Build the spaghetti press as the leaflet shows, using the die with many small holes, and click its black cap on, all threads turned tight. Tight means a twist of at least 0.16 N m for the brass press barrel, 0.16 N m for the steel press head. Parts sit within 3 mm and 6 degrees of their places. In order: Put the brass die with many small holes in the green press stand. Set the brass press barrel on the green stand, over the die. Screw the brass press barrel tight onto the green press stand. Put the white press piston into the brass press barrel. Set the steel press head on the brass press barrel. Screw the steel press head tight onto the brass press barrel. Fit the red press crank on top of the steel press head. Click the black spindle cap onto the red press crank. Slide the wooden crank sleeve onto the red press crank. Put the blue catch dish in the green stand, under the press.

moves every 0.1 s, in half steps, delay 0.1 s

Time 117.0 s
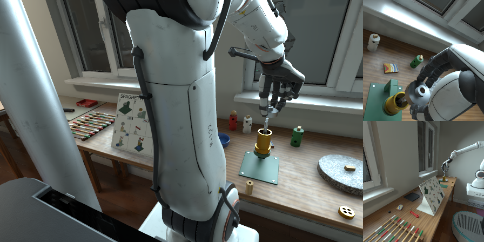C527 R576575411500600500578500562049t521532676i534604678m509601677r486561580l469559572e498488303

hold
hold
R498498501
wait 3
R497506500
R494514502503500500500t501515497i498490498m500495499
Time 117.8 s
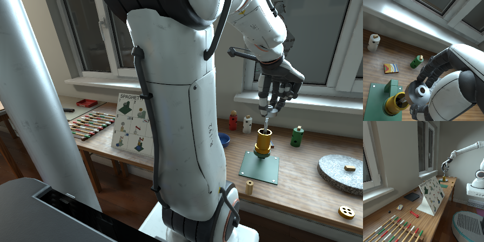C527 R576575412500600500578500562049t521532676i534604678m509601677r486561580l469559572e498488303

R497522502503500498500
R499528498503500498500
R499536498505500497500
R498540497505500497500
R498538497503500498500
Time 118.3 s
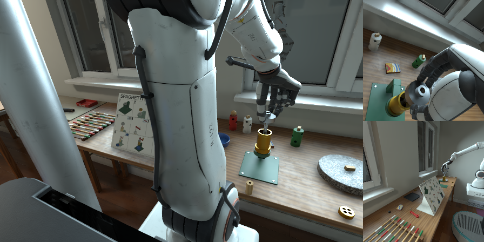C527 R575582412502600502578497562049t521532676i534604678m509601678r486561580l469559572e498488303

R500534497
R499528498
R498536497t502518496m500495499
R500518500m500494498
R502508499i498490498
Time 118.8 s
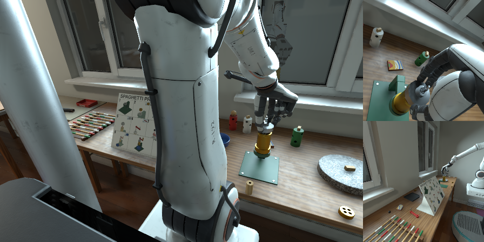C527 R575591412503600504578496562049t521532676i534603678m509601678r486561580l469559572e499488306

hold
hold
hold
R499500498502500499500
R500502500502500496500
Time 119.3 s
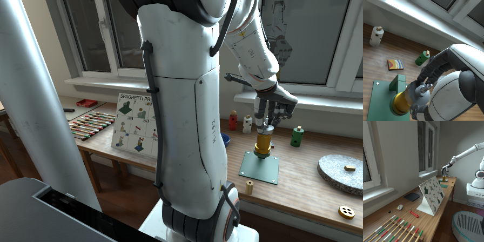C527 R575593412503600504578496562049t522532676i533604678m509601677r486561580l469559572e500488306

R500504500499500496500
R502504499
R500504497
R499504498
R500504500
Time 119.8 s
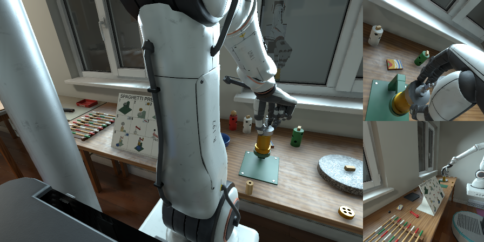C527 R575594412505600504578494562049t522532676i533604678m509601677r486561580l469559572e500488306

R500504500
R499502498
R499504498t501519496i499489498
hold
R500498500
